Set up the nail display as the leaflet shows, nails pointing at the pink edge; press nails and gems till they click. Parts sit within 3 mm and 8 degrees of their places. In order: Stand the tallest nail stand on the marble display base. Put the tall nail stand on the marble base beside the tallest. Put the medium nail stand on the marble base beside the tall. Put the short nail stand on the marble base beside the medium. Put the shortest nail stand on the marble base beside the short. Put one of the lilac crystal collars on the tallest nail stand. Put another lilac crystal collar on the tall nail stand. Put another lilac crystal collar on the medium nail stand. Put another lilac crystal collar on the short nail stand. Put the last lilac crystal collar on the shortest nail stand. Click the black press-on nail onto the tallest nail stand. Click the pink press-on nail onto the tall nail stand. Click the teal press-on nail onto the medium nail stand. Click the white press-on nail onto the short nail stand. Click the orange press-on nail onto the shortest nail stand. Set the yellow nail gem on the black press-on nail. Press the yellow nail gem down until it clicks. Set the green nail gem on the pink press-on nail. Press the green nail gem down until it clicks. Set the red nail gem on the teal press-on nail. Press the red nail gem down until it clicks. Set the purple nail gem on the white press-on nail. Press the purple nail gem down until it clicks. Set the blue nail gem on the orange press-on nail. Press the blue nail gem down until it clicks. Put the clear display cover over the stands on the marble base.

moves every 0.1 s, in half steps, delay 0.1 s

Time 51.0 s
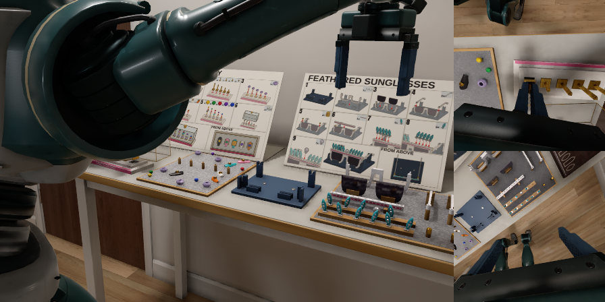C516 R561522421500600500561500421110e540479350 L431583523500600500429500570006e358514515

L502512499
L500516500
L501516502
L501514502
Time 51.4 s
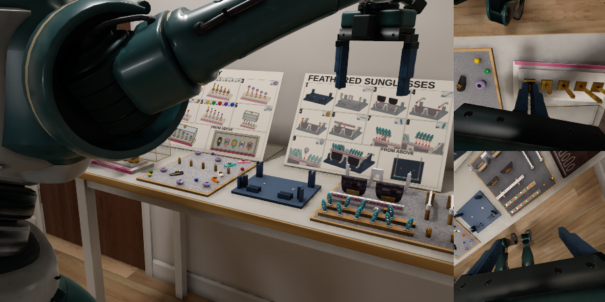C516 R561522421500600500561500421110e539479350 L432585523499600500429499570006e359514516

L500512500
L500508500
hold
hold
L500502500500500500510
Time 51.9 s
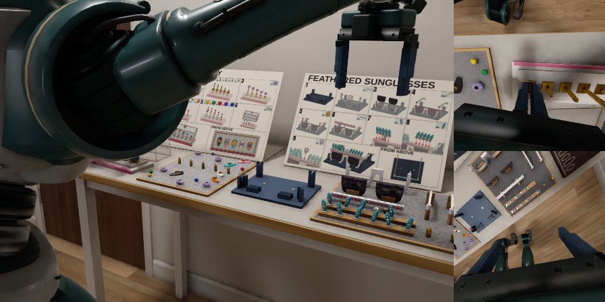C516 R561522421500600500561500421110e539479350 L432587523499600500429499570006e359514516

hold
hold
hold
L500496500
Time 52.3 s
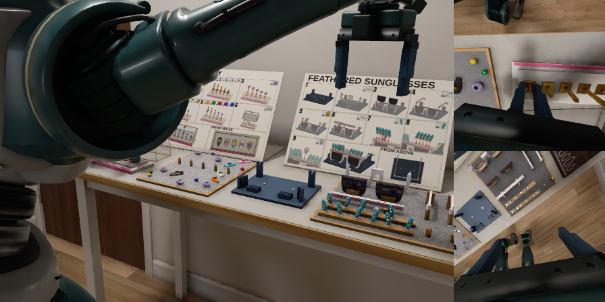C516 R561522421500600500561500421110e539479350 L432588523499600500429499570016e359514516

L500480500
L502464499
L512460492500506500500
L528466484500512500500
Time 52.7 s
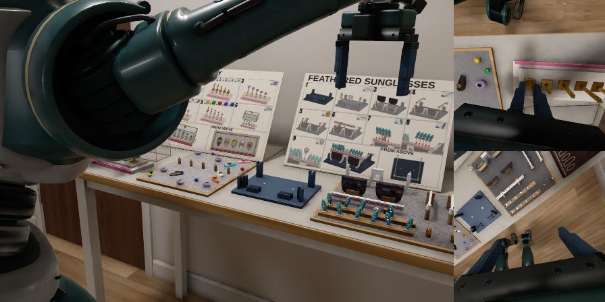C516 R561522421500600500561500421110e540479350 L432584523500600500429499570016e358514516

L554482472500522500500
L573498462500530500512e575498539
L582512457500534500500e590498540
L579520456500532500500
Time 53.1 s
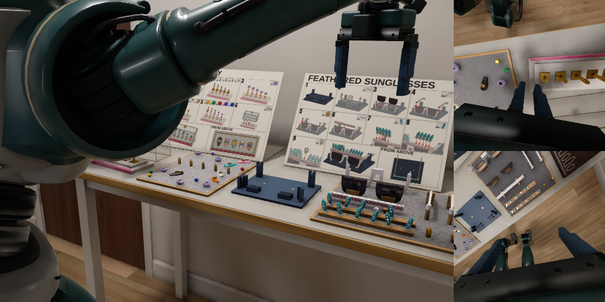C516 R561522421500600500561500421110e540479350 L442580517500600500440499580022e368514521

L558528468500524500500
L535528480500514500500
L515518490502508499500
L505506497
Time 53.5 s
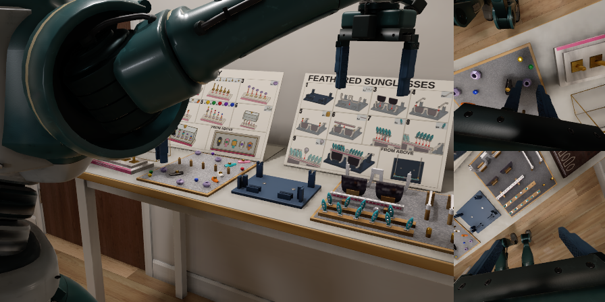C516 R561522421500600500561500421110e540479350 L455585510499600501455499589028e383515526

hold
hold
L498516501
L498530501
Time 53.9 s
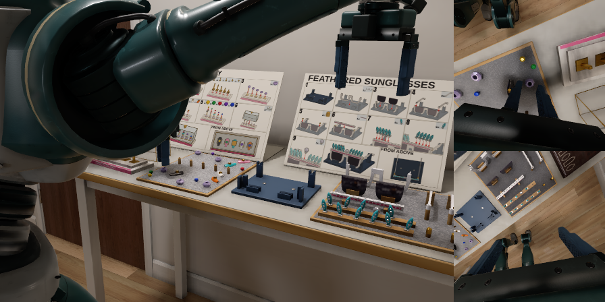C516 R561522421500600500561500421110e540479350 L455585510500600502457498590028e384515526

L500530500
L500520500
L500510500
L500504500
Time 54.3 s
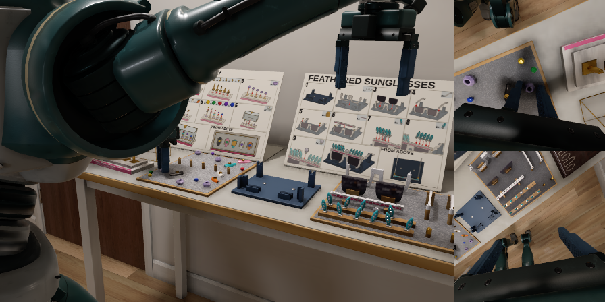C516 R561522421500600500561500421110e540479350 L455591510499600502457498590028e385517526

hold
L500500500498500501482
hold
hold
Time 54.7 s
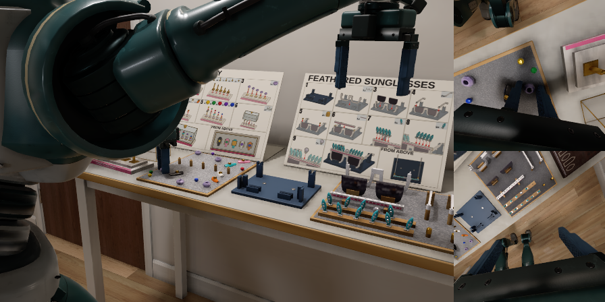C516 R561522421500600500561500421110e540479350 L455591510499600501457499590027e385517526

hold
L500498500
L495484503502502499500
L487466509500504500500
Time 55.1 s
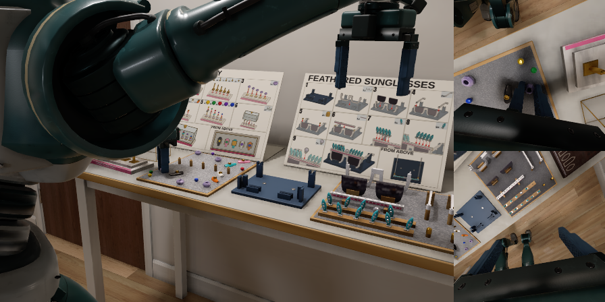C516 R561522421500600500561500421110e540479350 L455591510499600501457499590018e385517526

L466452522500512500500
L448448534500520500500
L432450542500524500500
L425456546500526500500
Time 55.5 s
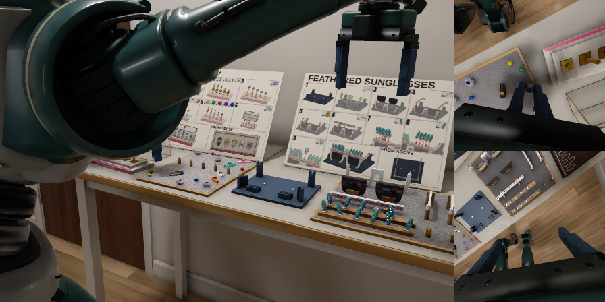C516 R561522421500600500561500421110e540479350 L449582514500600501464499593018e375514524

L422460548500528500500
L420464549498528501500
L420468549499528503500
L418470550501530502500
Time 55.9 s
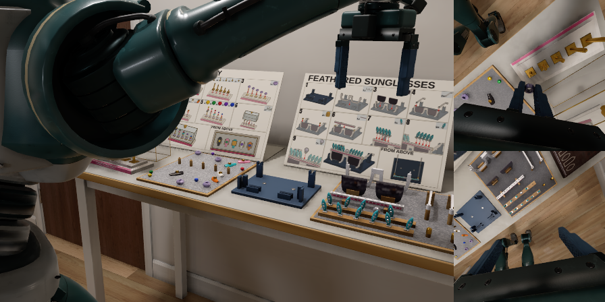C516 R561522421500600500561500421110e540479350 L432573524500600501483500599018e357512515

L417474552501530502500
L417480552500530500500
Re500498500 L417488552500530500500e460508460
L428498547501526502500
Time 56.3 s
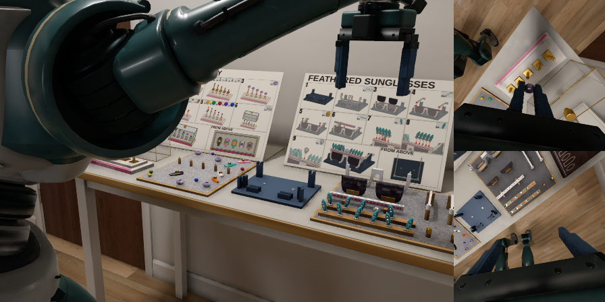C516 R561522421500600500561500421110e540479350 L414568535500600500505500600018e345512505

L446510535501520502500
L466520522501512502500
L483516511500506500500
hold
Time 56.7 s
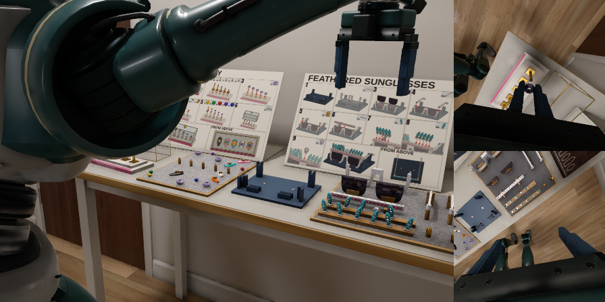C516 R561522421500600500561500421110e540479350 L402569543499600500520500598018e340513500

hold
hold
L502506499
L502514499500498500500
L500518500
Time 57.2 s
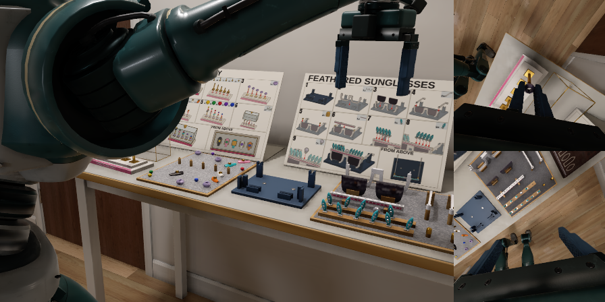C516 R561522421500600500561500421110e540479350 L402570543500600500521500598018e340513500

L500520500
L500534500
L500550500
L500560500
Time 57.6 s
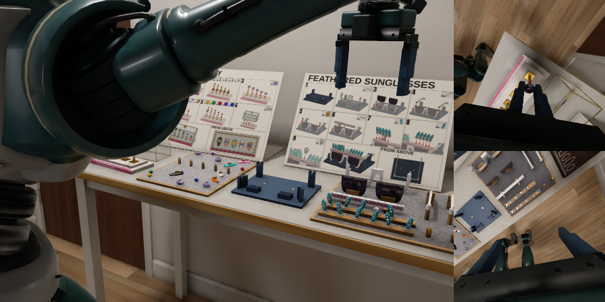C516 R561522421500600500561500421110e540479350 L402576543500600500520500598018e340513500

L500556500
L500540500
L500524500
hold
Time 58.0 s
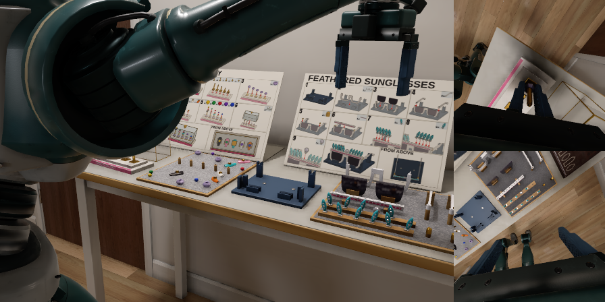C516 R561522421500600500561500421110e540479350 L402587543500600500520500598018e342512502

hold
hold
L500500500500500500510
L500500500500500500508
hold
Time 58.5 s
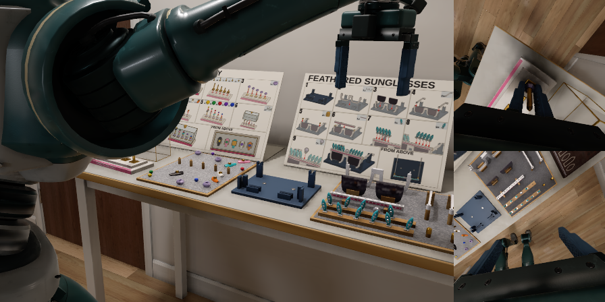C516 R561522421500600500561500421110e540479350 L402588543500600500520500598022e342512502

hold
L500488500e500506496
L500468500e492506491
L500444500e492504491
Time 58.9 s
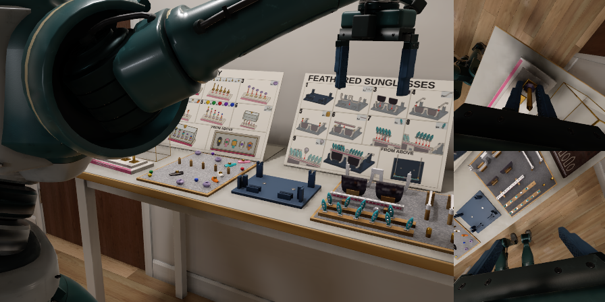C516 R561522421500600500561500421110e540479350 L402587543499600500520500598026e342512502

L500422500e491504489
L511424491498500501503
L529442474
L551464457
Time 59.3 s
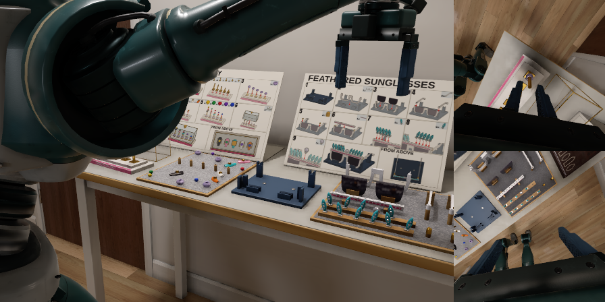C516 R561522421500600500561500421110e540479350 L402573542500600500520500598029e340513500

L570480443
L579492435500502500500
L585498428
L585502428
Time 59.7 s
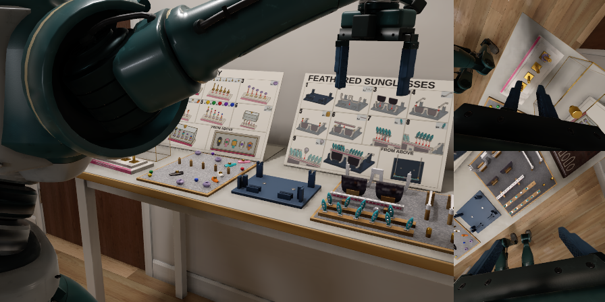C516 R561522421500600500561500421110e540479350 L416567531499600500521500598029e345513505

L583508430
L582512432
L583514430500502500500
Re500500500 L583516430e596496550
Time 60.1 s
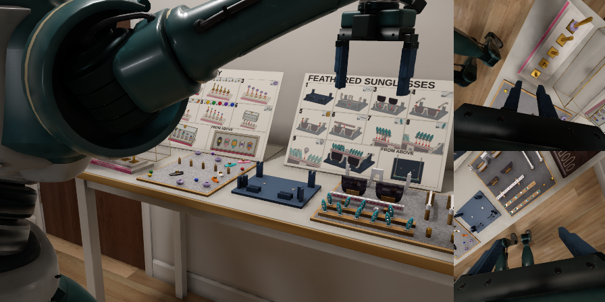C516 R561522421500600500561500421110e540479350 L434569516499600501521500598029e359512516

L583520430e603496545
L582524432e608500535
L581528433e612508525
L577532436e615512516
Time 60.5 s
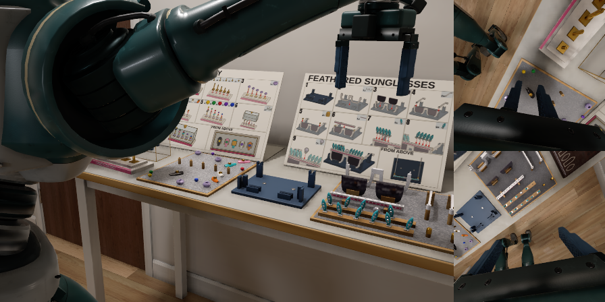C516 R561522421500600500561500421110e540479350 L452573501499600501522499598029e382512526

L574540438499502498500e607516507
Re502502499 L562544448
L540542467
L520534483
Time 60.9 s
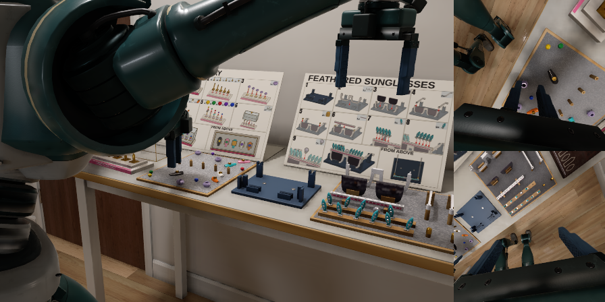C516 R561522421500600500561500421110e540479350 L468581489499600501523499597029e405515528

L508514495
hold
hold
hold
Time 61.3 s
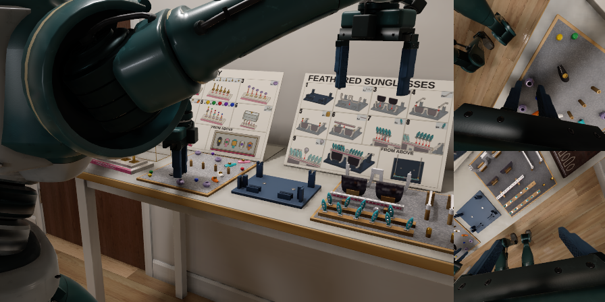C516 R561522421500600500561500421110e540479350 L470585486500600501523499597029e409518527

L500516500
L500532500
L498530501
L500518500
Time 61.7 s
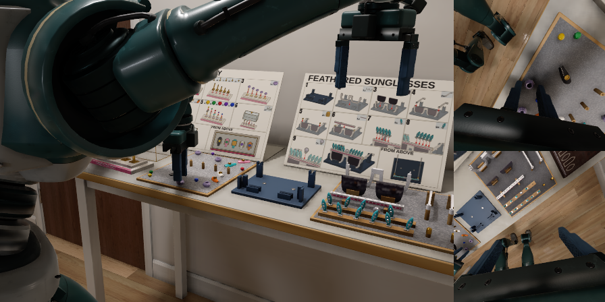C516 R561522421500600500561500421110e540479350 L470589486500600501523499597029e409520527

L500510500
hold
hold
L500500500500500500481
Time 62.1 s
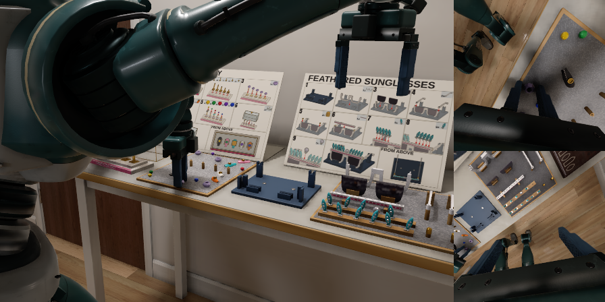C516 R561522421500600500561500421110e540479350 L470591487500600501523499597029e409521527

hold
hold
hold
L498498501
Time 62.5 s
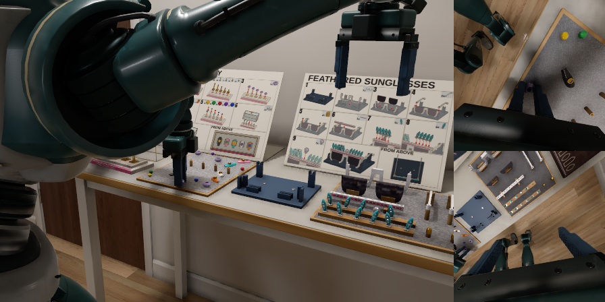C516 R561522421500600500561500421110e540479350 L470591487500600501523499597019e409521527

L493482504
L486466511e477476505
L466452529
L447450546
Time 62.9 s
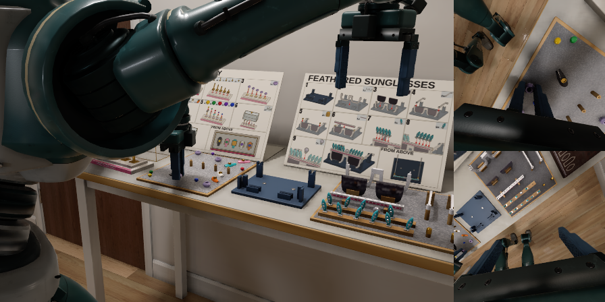C516 R561522421500600500561500421110e540480350 L468587488500600501523499597018e406519527

L433452558
L426458562
L424464563501498502500
L422468567
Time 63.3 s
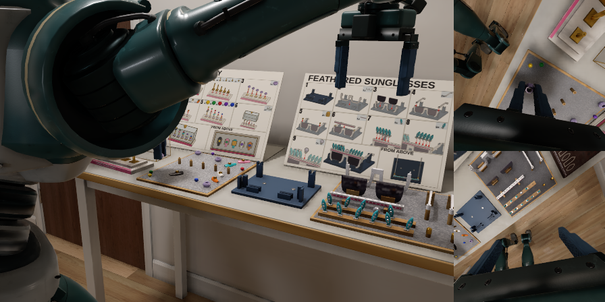C516 R561522421500600500561500421110e540480350 L453577501500600501522499597018e386514526

L422474567
L422476567
L422478567
L422482567
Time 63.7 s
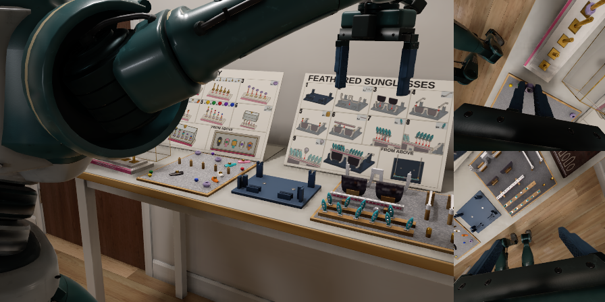C516 R561522421500600500561500421110e540480350 L436571515500600501522499598018e363512519

L419486569
L420490568
L422498567e453506457
Re500504500 L427506564500498500500e462508463
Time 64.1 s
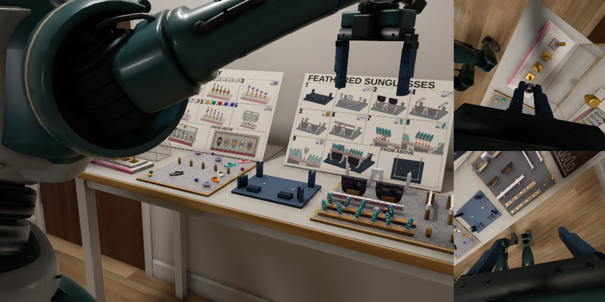C516 R561522421500600500561500421110e540480350 L421568527500600500522500598018e349512508

L447518546e478506474
L468524528
L486518511
hold
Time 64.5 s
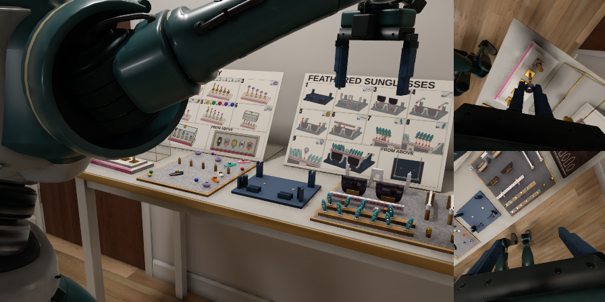C516 R561522421500600500561500421110e540480350 L409572538500600500521500598018e343513503

hold
hold
L503508501
L503516501500498500500
L500518500
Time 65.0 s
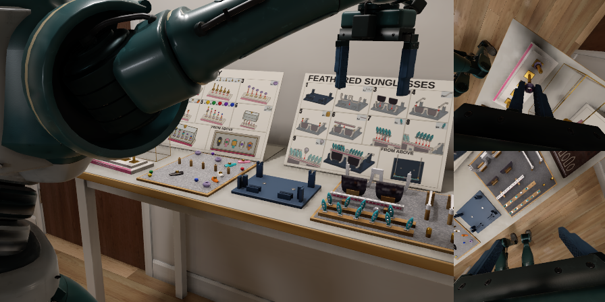C516 R561522421500600500561500421110e540480350 L409573538500600500521500598018e343513503

L500520500
L500530500
L500542500
L500548500
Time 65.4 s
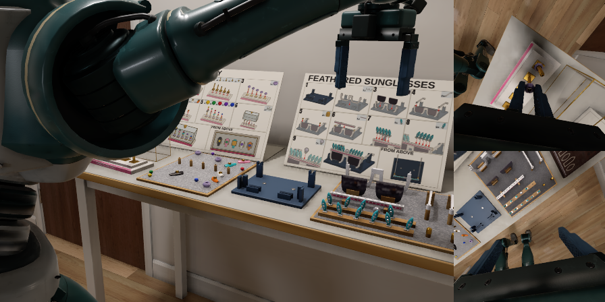C516 R561522421500600500561500421110e540480350 L409578538499600500520500598018e343513503

L500546500
L500534500
L500520500
L500510500
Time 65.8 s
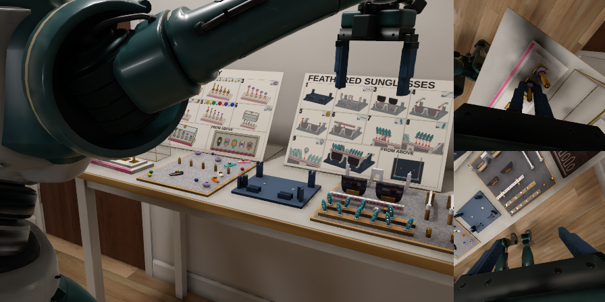C516 R561522421500600500561500421110e540480350 L409587538499600500520500598018e345512505

hold
hold
L500502500500500500510
L500502500500500500508
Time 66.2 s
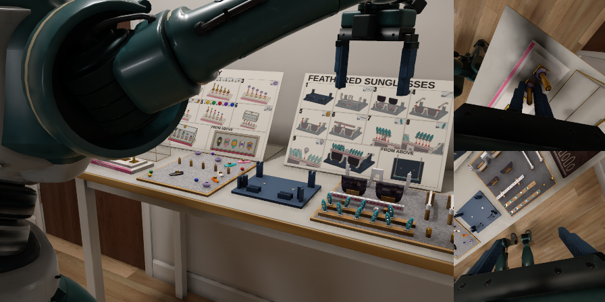C516 R561522421500600500561500421110e540480350 L409588538499600500520500598018e345512505

hold
hold
L500496500
L500476500
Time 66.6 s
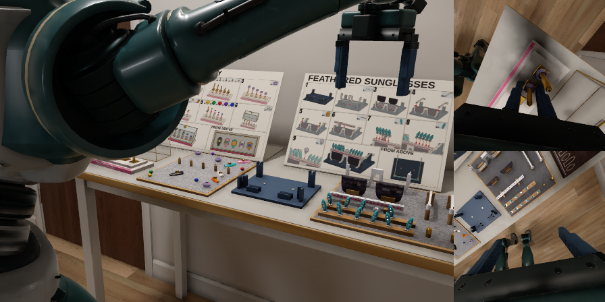C516 R561522421500600500561500421110e540480350 L409588538499600500520500598026e345512505

L503454501
L516434499
L532426498500498500503
L558430498
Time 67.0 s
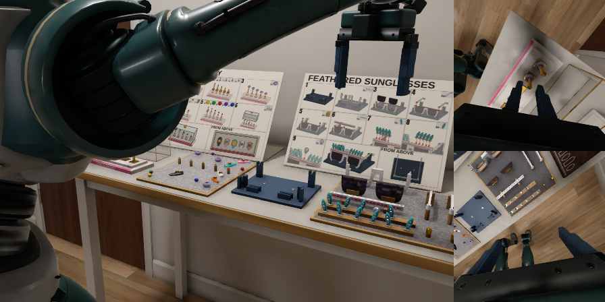C516 R561522421500600500561500421110e540480350 L411577538500600500520500598026e344512504

L581444496
L599460495
L607476495
L611488495e595490555
